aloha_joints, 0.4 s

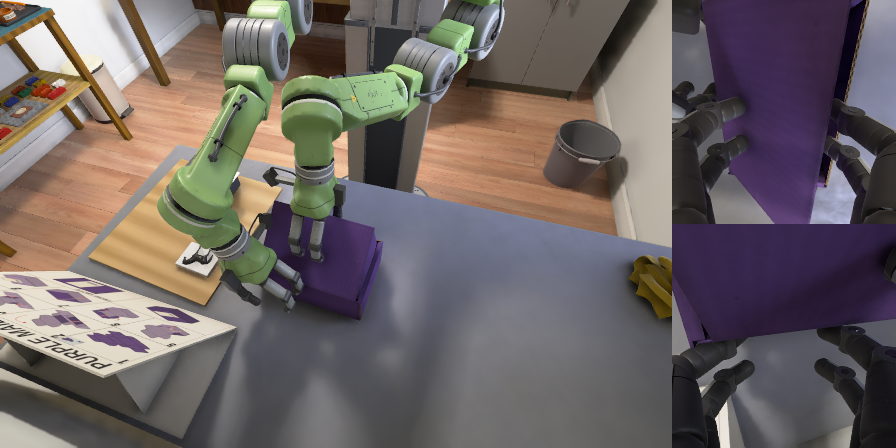R joints -8 47 30 11 47 -101 -51, 684 -51 62, 3 27 -96, 3 96 28, 55, tips 19 -36 147, 18 35 146, -18 36 147, -18 -36 147. L joints -23 10 64 39 45 -132 68, 576 3 121, 13 0 -99, -99 4 -13, 65, tips 19 42 147, 18 -40 146, -18 -40 146, -18 41 147. Torso joints 666. Base. Camera 896 163 645, -55 -21 -81, -30 95 -4
[-0.400, 0.168, 1.111, 0.672, 0.787, -2.297, 1.186, 0.52, 0.019, 0.042, 0.147, 0.018, -0.040, 0.146, -0.018, -0.040, 0.146, -0.018, 0.041, 0.147, -0.132, 0.815, 0.530, 0.188, 0.819, -1.766, -0.882, 0.44, 0.019, -0.036, 0.147, 0.018, 0.035, 0.146, -0.018, 0.036, 0.147, -0.018, -0.036, 0.147, 0.666, 0.000, 0.000, 0.000]

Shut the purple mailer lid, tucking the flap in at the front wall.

[-0.432, -0.008, 1.121, 0.878, 0.645, -2.158, 1.116, 0.39, 0.019, 0.035, 0.146, 0.018, -0.030, 0.145, -0.018, -0.029, 0.145, -0.018, 0.033, 0.146, -0.132, 0.824, 0.518, 0.187, 0.817, -1.761, -0.884, 0.44, 0.019, -0.036, 0.146, 0.018, 0.036, 0.146, -0.018, 0.036, 0.147, -0.018, -0.036, 0.147, 0.666, 0.000, 0.000, 0.000]
